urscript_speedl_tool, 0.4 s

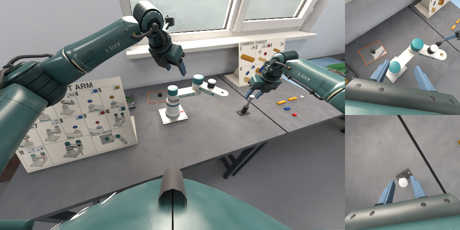R 414 375 513, 2 97 26, 100 -1 -3, 42. L 13 217 476, 35 82 45, 79 0 -61, 67. Base. Head 0 45. Camera 496, 0 71 71, 100 0 0

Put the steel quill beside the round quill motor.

speedl(in_tool([0.000, 0.002, 0.001, 0.00, 0.01, 0.00]), a=5) # right
rq_move(226) # right
speedl(in_tool([0.000, 0.000, 0.000, 0.00, 0.00, 0.00]), a=5) # left
rq_move(100) # left
set_base([0.000, 0.000, 0.000])
set_head([0.00, 0.00])
